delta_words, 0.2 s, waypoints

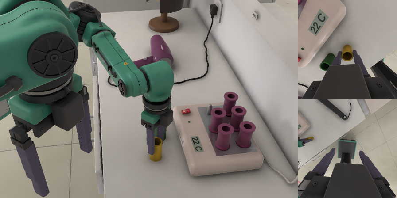R -119 369 306, 0 100 0, -53 0 -85, 80. L 20 672 626, 0 100 0, -56 0 -83, 35. Camera 721, 0 63 78, 100 0 0

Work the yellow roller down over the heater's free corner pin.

R right 0 tipaway 0 L up 5 close 3
